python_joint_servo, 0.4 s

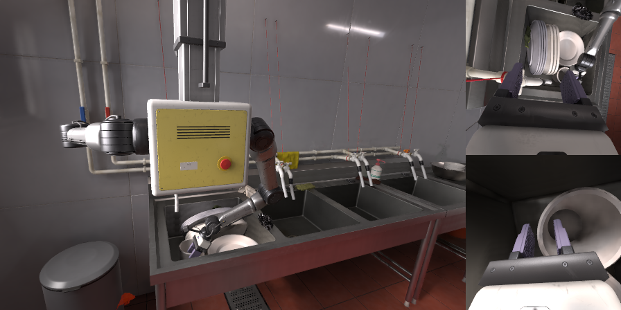R joints 24 31 -94 95 -148 31 -12, 220 -19 150, 0 57 -82, 100 0 0, 36. L joints 81 37 -87 108 -80 50 -25, 491 17 588, 0 -68 -73, -100 0 0, 68. Torso joints 461. Base. Camera -720 147 900, 91 -34 -25, -34 -94 4
right.servo_j([0.417, 0.533, -1.645, 1.660, -2.587, 0.536, -0.209])
right.gripper.move(0.036)
left.servo_j([1.422, 0.639, -1.525, 1.882, -1.402, 0.866, -0.442])
left.gripper.move(0.068)
torso.move(0.461)
base.move(0.000, 0.000, 0.000)

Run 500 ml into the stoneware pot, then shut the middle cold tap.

right.servo_j([0.423, 0.495, -1.679, 1.571, -2.580, 0.475, -0.209])
